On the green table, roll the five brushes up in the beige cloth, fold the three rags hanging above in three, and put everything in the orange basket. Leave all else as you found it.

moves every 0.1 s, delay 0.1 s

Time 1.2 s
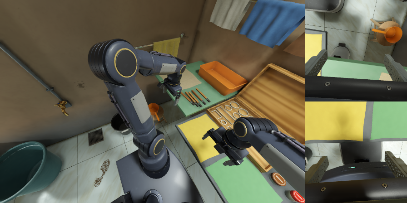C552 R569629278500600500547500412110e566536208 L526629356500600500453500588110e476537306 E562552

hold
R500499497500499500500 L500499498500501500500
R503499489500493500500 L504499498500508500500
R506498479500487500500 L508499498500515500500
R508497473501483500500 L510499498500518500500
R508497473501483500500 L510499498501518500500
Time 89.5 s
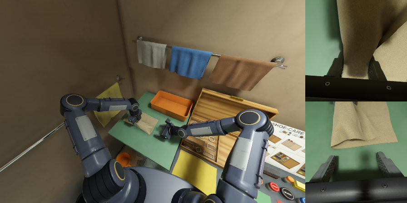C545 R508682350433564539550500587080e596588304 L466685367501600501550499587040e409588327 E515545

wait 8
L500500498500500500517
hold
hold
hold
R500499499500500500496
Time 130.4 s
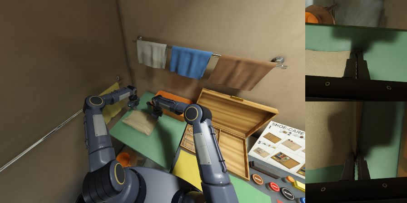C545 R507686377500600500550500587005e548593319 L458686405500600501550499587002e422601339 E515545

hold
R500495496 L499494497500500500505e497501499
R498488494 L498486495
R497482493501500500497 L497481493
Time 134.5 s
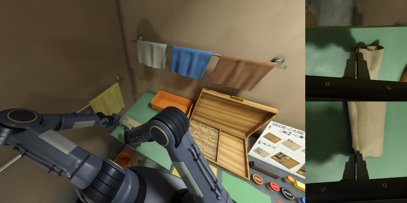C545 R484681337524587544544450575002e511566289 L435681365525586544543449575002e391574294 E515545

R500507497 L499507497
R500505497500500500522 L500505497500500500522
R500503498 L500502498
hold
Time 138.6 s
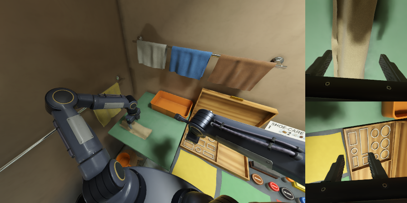C545 R550630316517594530547466581045e579538241 L465673360500600501550499587092e411574320 E515545

L501513499500500500497
L501513499
L500512499500500500497
L501512499
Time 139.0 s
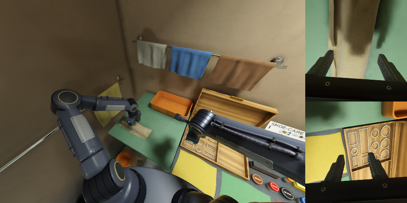C545 R550630316517594530547466581045e579538240 L465679360500600500550499587086e411578323 E515545

L500512499501500500497
L500510499
L500507499500500500497
L500505499
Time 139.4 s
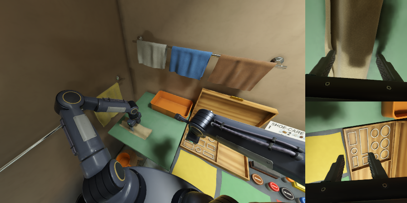C545 R550630316517594530547466581045e579538240 L465684360500600501550499587080e411581325 E515545

L500502499500500500497
L500500498
L499499497500500500497
L498499496
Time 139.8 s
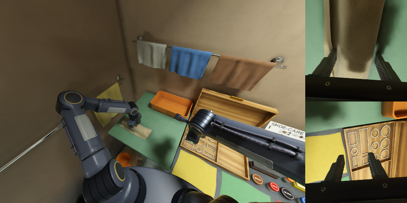C545 R550630316517594530547466581045e579538240 L465686360501600501550499587074e411582326 E515545

L498499496500500500497
L499499496
L499499497501500500497
L499499497
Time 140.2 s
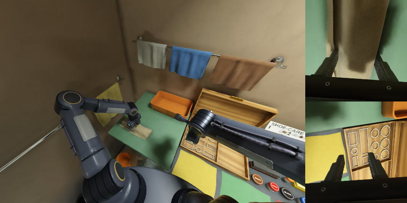C545 R550630316517594530547466581045e579538240 L465686358501600500550499587068e410581325 E515545

L499499498500500500497
hold
L501500499500500500497
hold
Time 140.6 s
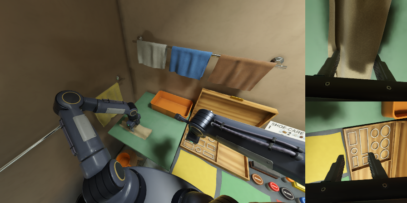C545 R550630316517594530547466581045e579538240 L464686358501600501550499587062e410581324 E515545

L500499499500500500497
L500499499
L500499499500500500497
hold
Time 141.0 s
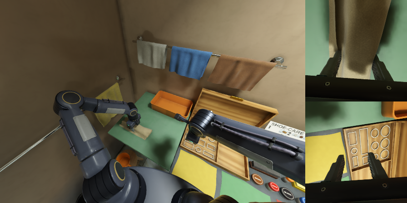C545 R550630316517594530547466581045e579538240 L464686358501600501550499587056e410581324 E515545

L500499499500500500497
hold
L500499499500500500497
hold
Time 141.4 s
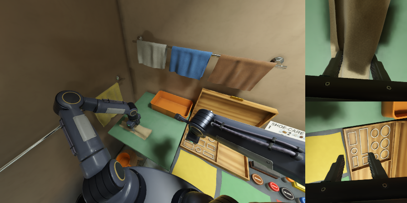C545 R550630316517594530547466581045e579538240 L464686358501600501550499587050e410581324 E515545

L501499499500500500497
hold
L500500499500500500497
hold
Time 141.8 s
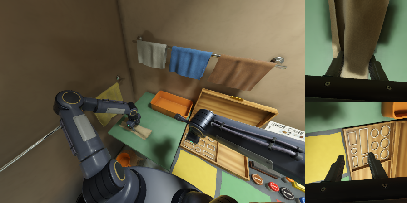C545 R550630316517594530547466581045e579538240 L464686358501600501550499587044e410581324 E515545

L500499499500500500497
hold
L500500499500500500497
hold
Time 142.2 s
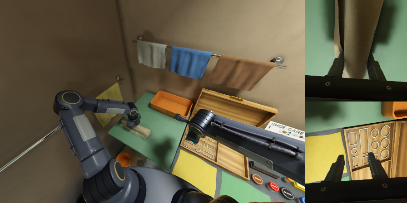C545 R550630316517594530547466581045e579538240 L464686358501600500550499587039e410581324 E515545

L500501499500500500497
hold
L500501499501500500497
hold
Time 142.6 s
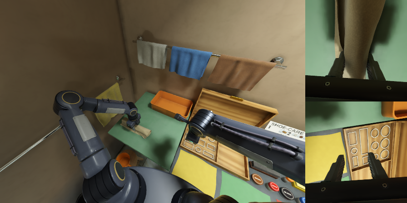C545 R550630316517594530547466581045e579538241 L464686358501600500550499587037e410581324 E515545

hold
L500501499500500500497
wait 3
L501498499
L501494499
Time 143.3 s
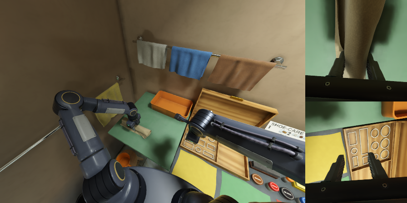C545 R550630316517594530547466581045e579538241 L464685358501600501550499587036e410580324 E515545

L501491499500500500497
L502489499500500500497
L503488500501500500500
L504487501502500499500e499496496
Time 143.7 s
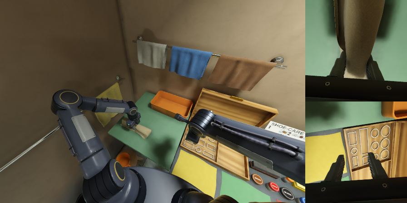C545 R550630316517594530547466581045e579538240 L465682358501600501550499587034e410578323 E515545

L507486501503500499497
L508486502503500499500
L511487503503500498497
L512487503503500498500
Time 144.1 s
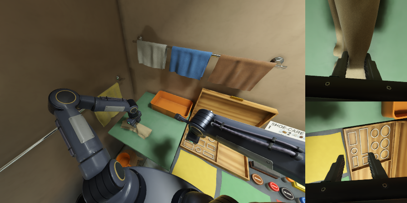C545 R550630316517594530547466581045e579538241 L467677359502600505550495586029e411575321 E515545

L513487503503500498497
L511490502
L506495501501500499497
hold
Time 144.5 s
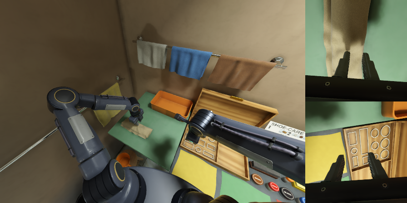C545 R550630316517594530547466581045e579538241 L472672360505600508550491586023e412573321 E515545

L499500499500500500497
hold
L500499499500500500497
hold
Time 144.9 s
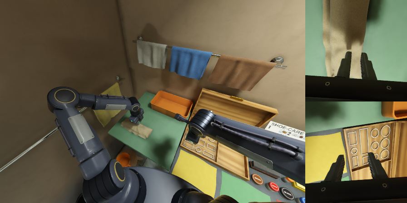C545 R550630316517594530547466581045e579538240 L472672361505600508550490586017e412573320 E515545

L501499499500500500497
hold
L500499499500500500497
hold
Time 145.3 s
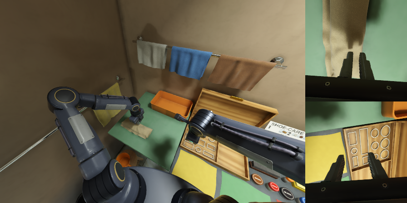C545 R550630316517594530547466581045e579538240 L472672361505600508550490586011e412573321 E515545

L500499499501500500497
hold
R497502499500503502500 L498498500500497500516
R491506500498509506500 L492494502498491500500
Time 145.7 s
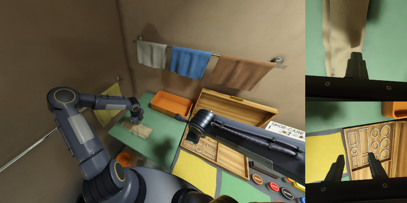C545 R550630316517594530547466581045e579538240 L472672361505599509550490586000e412573320 E515545

R485510501497513509500 L487491504497485501519
R481512502497515510500 L485491504497483501500
R480513502497516510500 L486492503498484501515
R479513503497516511500 L486492502498483501500
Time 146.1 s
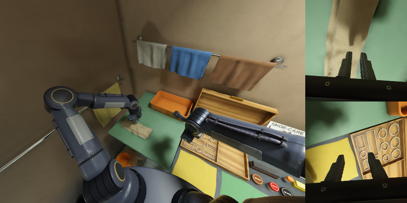C545 R545634317511596524563474573045e577538246 L468669362503600506533493594019e412571318 E515545

R478514503497515511500 L487493502497483501503
R477514504498515510500 L487495501497484500500
R476514505498515510500 L487497501498484500504
R474515505497516511500 L486497501498483501500e497500497
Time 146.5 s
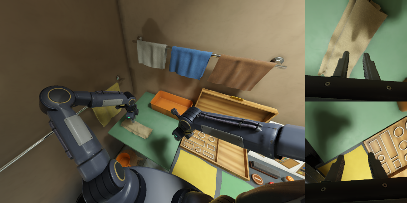C545 R535640319501598519581488557045e573539255 L462667363501600503510497600026e412568316 E515545

R474516506497516509500 L487498501498483501500
R472517507497517505500 L487500500499483500500
R470517508496517501500 L486501499500482500505
R466518509496518500500 L485502497500482500500
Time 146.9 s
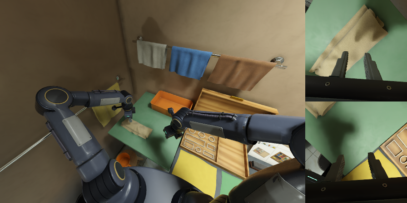C545 R524647322494599515593501536045e567540266 L456666364500600500484500599030e411568314 E515545

R463520511496519500500 L485503497500481500500
R461520512497518500500 L485504496500482500500
R461520512497518500500 L486505495500482500504
R462520511496518501500 L486506495500482500500
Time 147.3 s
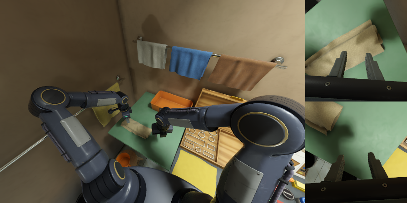C545 R508656327498599510600501509045e551545279 L450668363500600500458500591035e410566311 E515545

R463521511496518501500 L486506495500482500503
R465521510497518501500 L487507495500481500500
R469520508497518500500 L490507495500482500500e497501499
R476519507496519500500 L493507495500482501500e498502500
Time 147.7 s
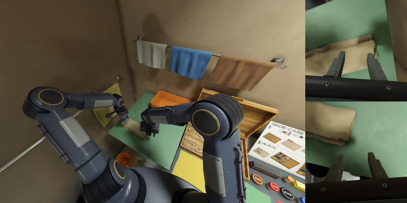C545 R492665332499600505598501483045e535553288 L444671361500600500435500576042e410565309 E515545

R480519506497516500500 L494508496500484501500
R485518505499511501500 L496509496500488500500
R487516504500508501500 L497509496500492500503
R489516503500507501500 L497511497500494500500
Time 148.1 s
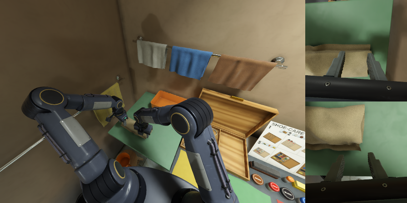C545 R483673335500600500592500461045e525561293 L441674360500600500420500560042e409565309 E515545

R491516503500506500500 L498512498500494500500
R494516502501506500500 L499513498500494500500
R497512501501505500500 L500511498500495500500
R499505499 L500505498
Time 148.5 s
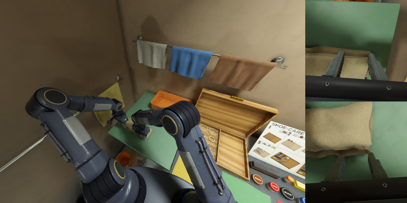C545 R479680336500600500588500452045e519567296 L440680359500600500414500552045e409567311 E515545

R500501499
hold
hold
R501502501500500500497 L502503500501500500497
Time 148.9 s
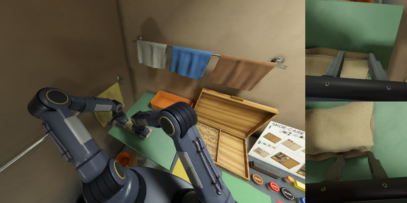C545 R479682337500600501587500450045e518568296 L440682359500600500413500550045e409568312 E515545

R501505502 L503506500501500500495
R501508502 L503507499500500500500
R501508502500500500493 L503507499
R501506501 L502506500
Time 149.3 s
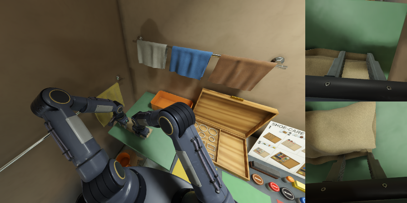C545 R479685338500600500587500450038e518570297 L440684359500600500413500550040e409569314 E515545

R500503500 L501504500
R500503499 L500503499
R500503499500500501495 L501502498500500500493
L501502498
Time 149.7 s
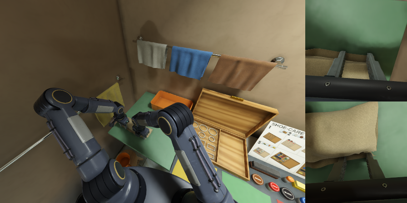C545 R479686338500600500587500450033e517571298 L441686360500600500413500550034e409571315 E515545

R499503500500500500495 L502502498500500500495
R498503500 L503502497
R498503500500500501494 L503502497500500500495
R498502500500500501500 L503502497
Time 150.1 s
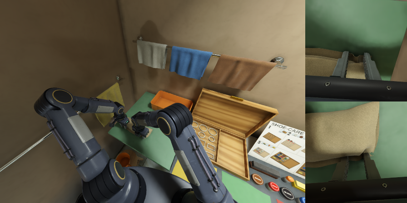C545 R478686339501600500587500450023e516572299 L441686360500600500413500550023e409571316 E515545

R498502500500500501495 L503502497500500500494
R498503500 L503502497
R498502500500500501494 L503502497500500500495
R498502500 L503502497
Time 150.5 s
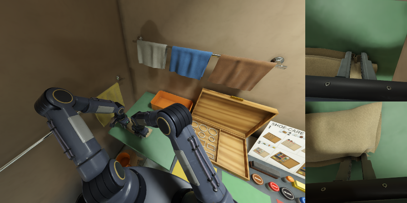C545 R477686339500600500586500450013e516573299 L442686359500600501413500550012e410570316 E515545

R498503500 L503502497
R499503500500499500496 L502502497499500500496
L502502497
R500502499500500501497 L501502498500500500497
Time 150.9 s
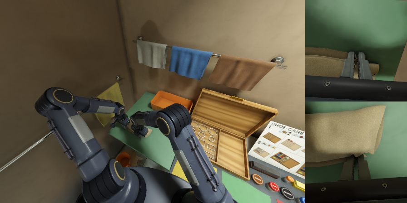C545 R476686340501600500587500450007e516573299 L443686359500600500413500550007e410570316 E515545

hold
R501503498500500501497 L500502498500500500497
hold
R501503498500500500500
R501503498500500500504 L500502498499500500504
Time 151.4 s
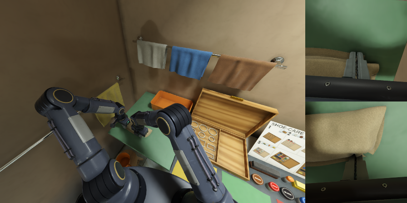C545 R476686340500600500587500450002e516573299 L443686359500600501413500550002e410570316 E515545

hold
hold
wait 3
R501498498 L501498498
R501494499 L501493499
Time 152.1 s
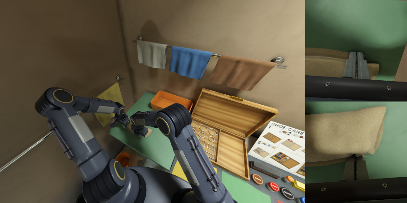C545 R476686340500600500587500450002e516573299 L443686359500600500413500550002e410570316 E515545

R502488500 L502486501
R502482501 L503481502
R504476504 L505476505
R506471508 L507471509e501491493
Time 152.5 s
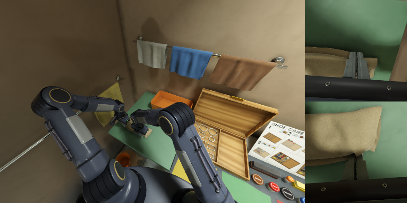C545 R477681340500600500587500450002e518570297 L444680359500600500413500550002e411568314 E515545

R509467513 L508467513e502492495
R511467517 L511467516e505494498
R515469523502500499500 L515469523503500499500e507496502
R518473527504500497500 L518473528505500498500e507500505
